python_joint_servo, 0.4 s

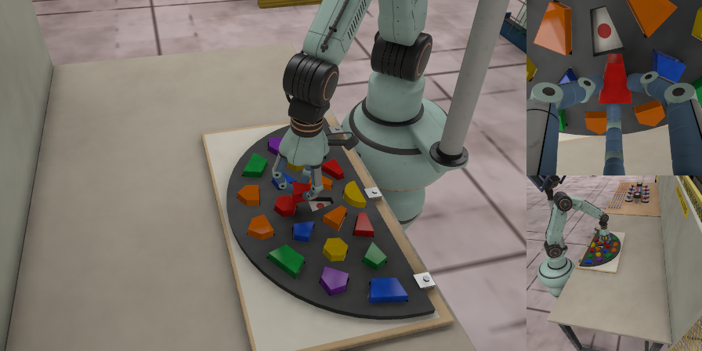R joints -41 17 109 -4 50 -4, 334 296 87, -1 1 -100, 68 74 0, 27, tips 0 -21 146, 19 12 146, -18 10 147. Torso joints 308. Base. Camera 583 918 742, -19 -70 -69, -97 24 2
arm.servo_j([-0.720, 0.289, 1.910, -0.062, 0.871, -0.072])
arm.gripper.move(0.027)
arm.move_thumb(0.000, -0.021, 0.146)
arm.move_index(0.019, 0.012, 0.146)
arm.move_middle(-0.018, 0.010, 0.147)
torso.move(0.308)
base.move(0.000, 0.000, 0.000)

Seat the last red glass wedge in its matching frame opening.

arm.servo_j([-0.778, 0.243, 2.026, -0.059, 0.811, -0.218])
arm.gripper.move(0.012)
arm.move_thumb(0.000, -0.014, 0.144)
arm.move_index(0.011, 0.006, 0.142)
arm.move_middle(-0.009, 0.006, 0.143)
